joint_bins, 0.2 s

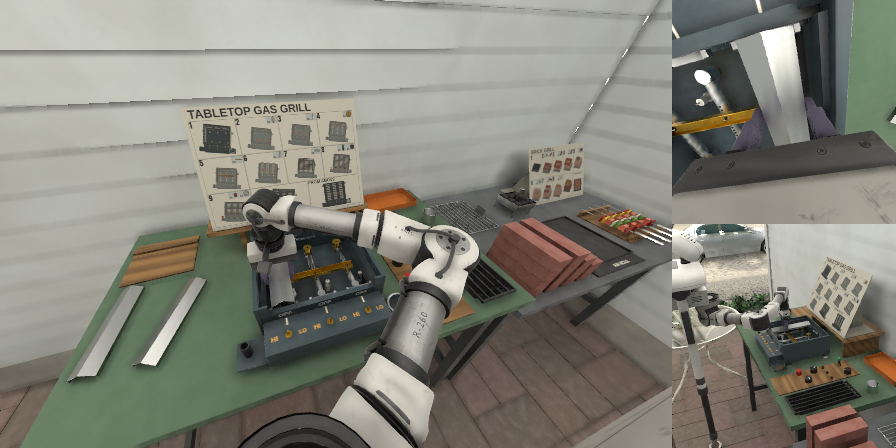R joints 60 95 -84 117 -83 93 -121, 673 -6 955, 0 0 -100, 1 100 0, 55. Torso joints 638. Base. Head -19 38. Camera 252 -28 1442, 75 -25 -62, -32 -95 0

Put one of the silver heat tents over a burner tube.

128 127 127 128 127 127 128 106 128 128 128 128 128 128
